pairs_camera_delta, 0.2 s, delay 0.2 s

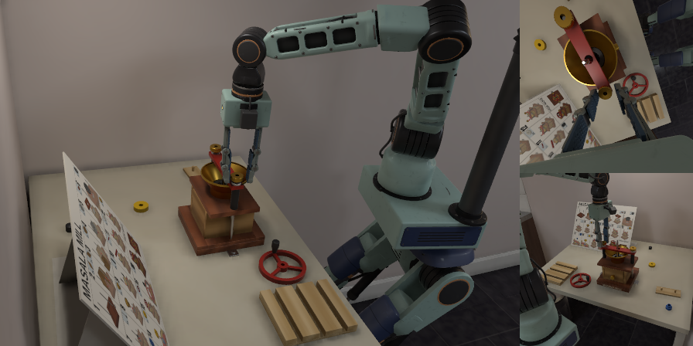R -47 -2 1145, -11 86 49, 98 0 22, 38. Camera 783, 11 -86 -50

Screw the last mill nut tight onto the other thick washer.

position x=-1 y=-1 z=+0 rotation rx=+6.2 ry=-47.2 rz=-27.2
